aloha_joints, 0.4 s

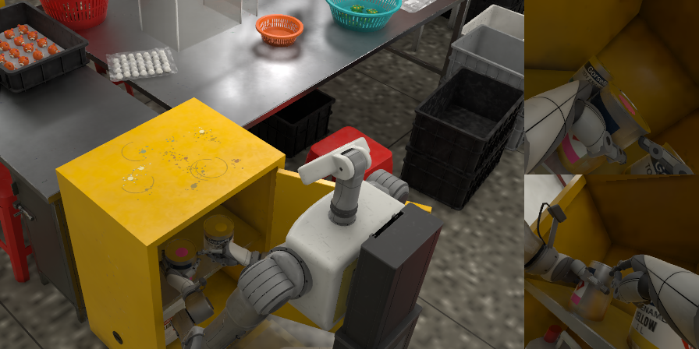R joints -1 1 -22 66 -25 32 31, 568 -37 68, 64 54 -55, 51 23 83, 0, tips 27 85 102, 30 110 134, 5 43 71, -10 40 63. L joints 19 14 -45 48 -129 -34 -113, 642 22 81, 58 -81 -8, -82 -58 -4, 103, tips 10 4 133, 26 -121 131, 7 -109 136, -11 -110 131. Torso joints 592. Camera -510 966 1797, 49 -57 -66, -73 -68 5
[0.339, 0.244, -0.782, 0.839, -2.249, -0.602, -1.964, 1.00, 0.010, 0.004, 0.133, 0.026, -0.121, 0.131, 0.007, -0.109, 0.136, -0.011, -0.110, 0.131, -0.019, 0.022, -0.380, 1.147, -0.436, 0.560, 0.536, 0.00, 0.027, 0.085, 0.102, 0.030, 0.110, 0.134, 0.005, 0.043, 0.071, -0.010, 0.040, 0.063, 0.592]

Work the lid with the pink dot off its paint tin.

[0.339, 0.235, -0.789, 0.810, -2.268, -0.631, -1.961, 0.85, 0.009, -0.025, 0.133, 0.024, -0.090, 0.139, 0.007, -0.090, 0.135, -0.011, -0.103, 0.132, -0.001, 0.000, -0.364, 1.116, -0.412, 0.622, 0.507, 0.00, 0.027, 0.085, 0.102, 0.032, 0.123, 0.129, 0.006, 0.043, 0.069, -0.010, 0.040, 0.063, 0.591]
